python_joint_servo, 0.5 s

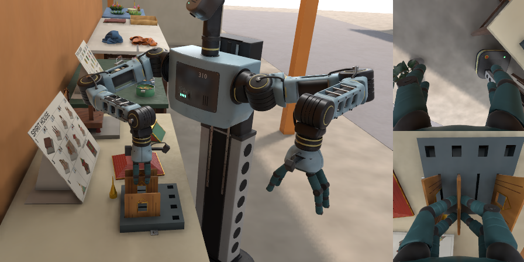R joints 73 22 -90 111 73 -90 39, 356 -9 845, 0 0 -100, 64 77 0, 2, tips 19 -8 131, 19 10 131, -19 10 131, -19 -8 131. L joints 56 116 -53 114 -75 89 -87, 303 506 1006, 0 0 -100, 0 -100 0, 112, tips 19 66 131, 19 -66 131, -19 -66 131, -19 66 131. Torso joints 666. Base. Camera 1068 800 1500, -71 -58 -40, -65 75 6
right.servo_j([1.267, 0.386, -1.568, 1.939, 1.269, -1.571, 0.673])
right.gripper.move(0.002)
right.move_thumb(0.019, -0.008, 0.131)
right.move_index(0.019, 0.010, 0.131)
right.move_middle(-0.019, 0.010, 0.131)
right.move_ring(-0.019, -0.008, 0.131)
left.servo_j([0.973, 2.027, -0.923, 1.995, -1.302, 1.556, -1.522])
left.gripper.move(0.112)
left.move_thumb(0.019, 0.066, 0.131)
left.move_index(0.019, -0.066, 0.131)
left.move_middle(-0.019, -0.066, 0.131)
left.move_ring(-0.019, 0.066, 0.131)
torso.move(0.666)
base.move(0.000, 0.000, 0.000)

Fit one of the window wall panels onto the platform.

right.servo_j([1.342, 0.388, -1.511, 1.967, 1.365, -1.629, 0.687])
right.gripper.move(0.000)
right.move_thumb(0.019, 0.022, 0.109)
right.move_index(0.019, -0.033, 0.094)
right.move_middle(-0.019, -0.034, 0.094)
right.move_ring(-0.019, 0.033, 0.094)
left.servo_j([0.973, 2.028, -0.926, 1.996, -1.302, 1.554, -1.522])
torso.move(0.667)
